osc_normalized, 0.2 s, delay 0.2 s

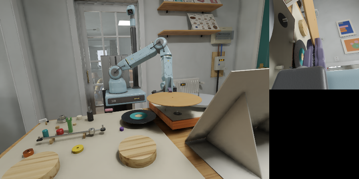R 508 252 134, 93 -37 0, 0 1 100, 2. Base. Camera 1112 -64 287, -96 19 -19, 20 98 -5

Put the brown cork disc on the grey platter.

[-0.151, 0.266, -0.002, -0.007, -0.008, 0.156, 0.99, 0.000, 0.000, 0.000]
